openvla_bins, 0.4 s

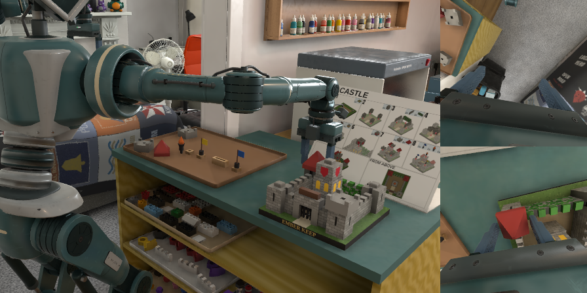R 265 45 1181, -3 95 32, 73 24 -64, 63. L -498 -334 1582, -2 94 33, -93 -14 35, 110. Base. Camera 1322, 2 -94 -33

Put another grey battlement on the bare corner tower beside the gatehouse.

124 95 120 128 128 128 145 128 128 128 128 128 128 255 128 128 128
